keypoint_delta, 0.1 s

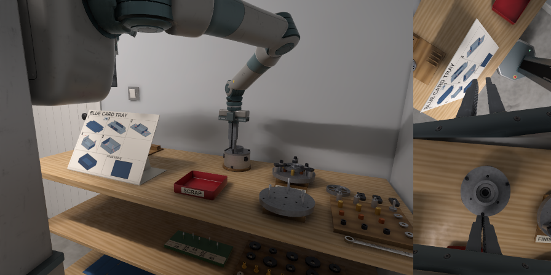R 122 269 1049, 0 100 1, 88 0 -48, 4. L -368 -1 962, 0 100 0, 31 0 -95, 18. Base. Camera 390, 0 21 98, 100 -1 0

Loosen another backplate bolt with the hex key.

R503499499500501489497501511 L500500500 B500500500
